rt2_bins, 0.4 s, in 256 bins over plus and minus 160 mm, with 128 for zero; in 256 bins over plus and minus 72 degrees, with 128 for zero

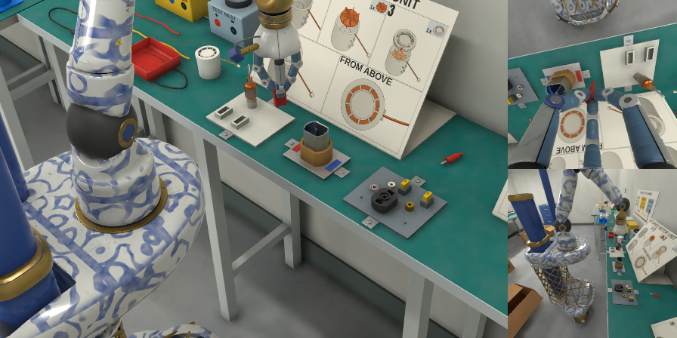R 440 -16 141, 1 1 -100, 65 76 1, 4, tips 0 -11 147, 8 5 145, -8 5 146. Base. Camera -404 -877 1031, 49 55 -67, 71 -70 -7

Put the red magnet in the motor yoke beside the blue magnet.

0 133 92 124 127 129 183 255 128 128 128 128 128 128 128 128 128 128 128 128
